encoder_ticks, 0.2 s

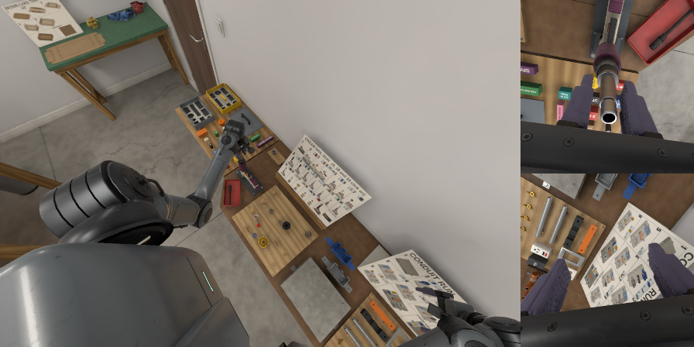R joints 19 10 9 93 16 -114 21, 510 -392 389, 0 0 -100, 74 67 0, 94. L joints 4 3 35 92 0 -97 57, 384 486 252, -1 0 -100, -100 -3 1, 34. Torso joints 746. Base. Camera 195 48 1053, 24 33 -91, 81 -59 0
2267,2164,2154,3102,2233,749,2283,94,2091,2077,2445,3094,2043,946,2697,34,746,0,0,2048

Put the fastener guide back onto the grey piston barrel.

2267,2164,2154,3102,2233,748,2283,94,2089,2076,2447,3098,2043,945,2696,34,746,0,0,2048
